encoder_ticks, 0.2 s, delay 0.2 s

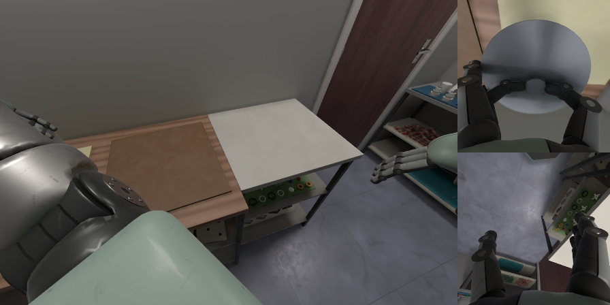R joints 135 19 -124 94 -71 41 69, 544 -131 231, 0 0 -100, 0 100 0, 126, tips 0 -75 145, 23 74 147, 0 74 147, -23 74 147. L joints 19 123 -85 51 -53 61 13, 11 869 184, 1 2 -100, -86 50 0, 26, tips 0 26 126, 23 -87 141, 0 -19 127, -23 -86 141. Torso joints 652. Base. Head 40 45. Camera 116 48 561, 54 46 -71, 64 -77 0
3584,2268,641,3117,1237,2511,2830,126,0,-75,145,23,74,147,0,74,147,-23,74,147,2267,3444,1081,2630,1447,2740,2197,26,0,26,126,23,-87,141,0,-19,127,-23,-86,141,652,0,0,2048,2504,2561

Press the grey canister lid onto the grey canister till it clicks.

3587,2264,642,3114,1234,2515,2829,126,0,-75,145,23,74,147,0,74,147,-23,74,147,2263,3433,1077,2628,1448,2743,2197,11,0,10,121,23,-81,144,0,4,117,-23,-80,144,651,0,0,2048,2502,2561
